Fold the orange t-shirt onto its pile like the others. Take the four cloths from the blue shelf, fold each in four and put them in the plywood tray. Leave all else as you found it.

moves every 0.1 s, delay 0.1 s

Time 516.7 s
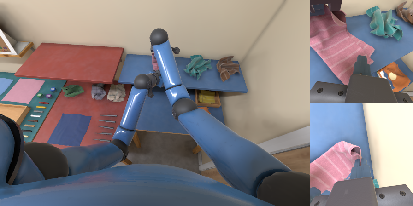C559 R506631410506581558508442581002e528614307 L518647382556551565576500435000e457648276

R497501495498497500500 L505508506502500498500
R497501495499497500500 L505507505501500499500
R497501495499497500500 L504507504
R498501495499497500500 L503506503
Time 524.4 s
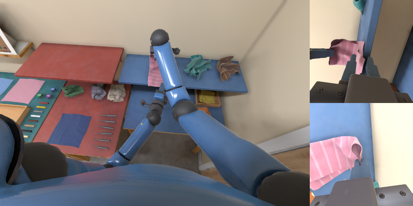C559 R504632407502583556503444583002e528616306 L511655372525511596497599490025e448653252

hold
hold
L500499499500500500492
hold
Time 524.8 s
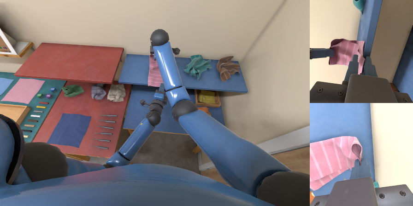C559 R504632407502583556503444583002e528616306 L511655372525511596497599490010e448653251

L500499500
L500499500500500500492
hold
hold
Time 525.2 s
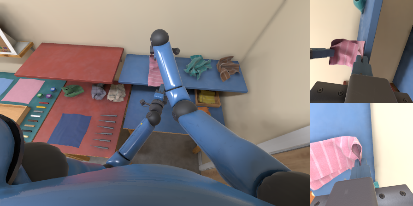C559 R504632407502583556503444583002e528616306 L511655372525511596497599490002e448653252

hold
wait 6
R500499500500499500500 L498493501
R500499500500497500500 L496486502
R500498500499497500500 L496485502500499500500
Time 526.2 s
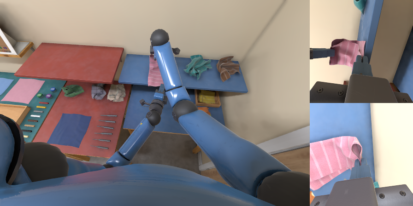C559 R504631407502583556503444583002e528616306 L510654372525511596497599490002e448653252

R500498500499497500500 L497486503
R500499500500497500500 L499488503
R500500499500497500500 L500489503
R500499499 L501489503
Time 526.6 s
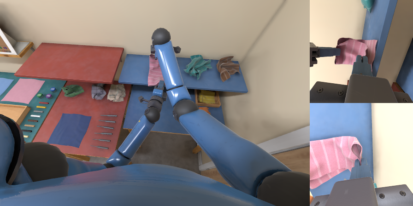C559 R504631408499583555498445583002e529616306 L509648373524511596497599489002e449653253

R500499500499497500500 L503490504
R500499500 L505492504
R500499500500497501500 L506495504
L506497503
